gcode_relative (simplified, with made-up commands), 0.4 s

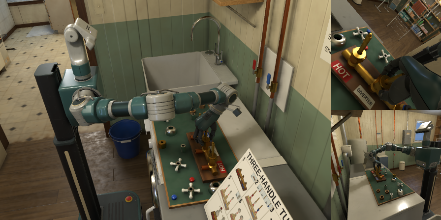R 548 -233 102, 0 1 -100, -95 -30 0, 33, tips 11 22 124, 24 69 125, 5 69 125, -10 42 56, -22 42 51. Base. Camera 296 -1163 903, 8 83 -55, 99 -13 -6

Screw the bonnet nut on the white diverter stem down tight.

G91 G1 X-0.2 Y-0.4 Z-0.2 A0.3 B-0.2 C38.2 S43.3
M100 (thumb) 1.5 -5.9 0.2
M100 (index) 0.1 5.5 0.1
M100 (middle) 0.8 8.6 -0.6
M100 (ring) 0.2 -1.1 6.2
M100 (little) -0.4 -1.0 3.1
